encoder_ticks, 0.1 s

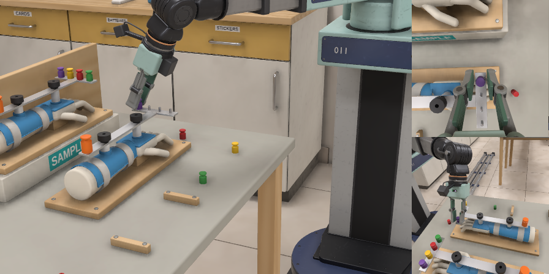R joints 29 90 81 81 -23 -77 -116, 595 -400 103, 0 -44 -90, -100 0 0, 21. Torso joints 615. Camera 1678 292 516, -84 -41 -37, -43 90 -2
2377,3068,81,81,1787,1167,726,21,615

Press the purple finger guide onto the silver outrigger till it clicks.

2377,3069,81,81,1788,1166,726,25,615
